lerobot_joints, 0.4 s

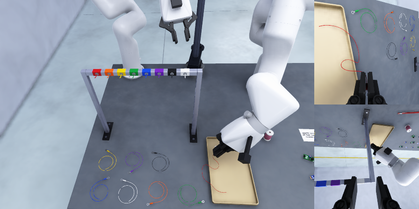R joints 66 -51 3 149 -32 51 -119, 258 -29 377, 61 33 -72, -40 91 9, 32. L joints 38 7 -25 139 82 32 -51, 512 163 102, 30 -57 -77, 1 -80 59, 3. Camera 938 98 796, -63 -22 -75, -26 96 -6
{"right_j1.pos": 65.8, "right_j2.pos": -50.5, "right_j3.pos": 3.2, "right_j4.pos": 148.5, "right_j5.pos": -31.7, "right_j6.pos": 50.5, "right_j7.pos": -119.4, "right_grip.pos": 36, "left_j1.pos": 38.2, "left_j2.pos": 7.0, "left_j3.pos": -24.8, "left_j4.pos": 138.9, "left_j5.pos": 81.5, "left_j6.pos": 31.6, "left_j7.pos": -51.1, "left_grip.pos": 3}

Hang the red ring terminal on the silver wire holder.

{"right_j1.pos": 65.8, "right_j2.pos": -50.5, "right_j3.pos": 3.2, "right_j4.pos": 148.5, "right_j5.pos": -31.7, "right_j6.pos": 50.6, "right_j7.pos": -119.4, "right_grip.pos": 36, "left_j1.pos": 36.6, "left_j2.pos": 3.4, "left_j3.pos": -26.5, "left_j4.pos": 132.2, "left_j5.pos": 61.0, "left_j6.pos": 47.5, "left_j7.pos": -20.2, "left_grip.pos": 0}
